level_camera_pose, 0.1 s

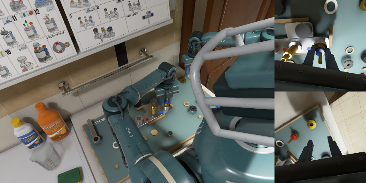R 231 720 811, 0 100 0, 96 0 27, 42. L 76 751 638, 0 100 0, 97 0 24, 28. Base. Camera 1661, -7 72 69, 100 9 0
R558680453500600500596500527042 L519688410500600500597500524028 B500500500

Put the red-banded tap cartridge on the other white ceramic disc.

L519688410500600500600500505000
